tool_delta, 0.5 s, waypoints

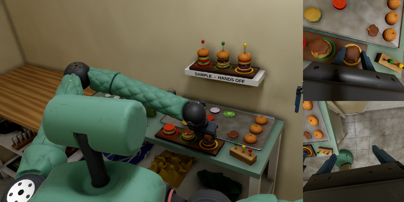R 503 581 825, 0 100 0, 89 0 -45, 110. L 154 755 977, 31 84 44, 82 -1 -57, 45. Camera 817, -6 49 87, 99 12 0

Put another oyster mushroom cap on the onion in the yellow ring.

R500500500 L497499506501501501523
